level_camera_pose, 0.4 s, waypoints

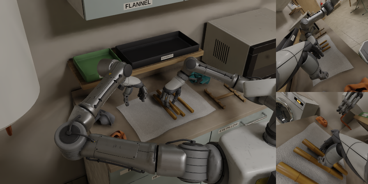R 166 958 1157, -8 100 -4, -85 -9 -51, 16, tips 17 38 132, 25 71 136, 7 70 136, -11 69 133. L -20 813 1002, 0 100 0, -85 0 -53, 60, tips 12 -13 134, 25 -89 135, 6 -89 135, -11 -89 131. Base. Camera 996, 0 61 80, 100 1 0
R541739539492600496415491449016t500500500i500500500m500500500r500500500 L495703501500600500415500447060t500500500i500500500m500500500r500500500 B500500500

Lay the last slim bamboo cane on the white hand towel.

R542741539492600496415491449019t499497500m500499500r500499499
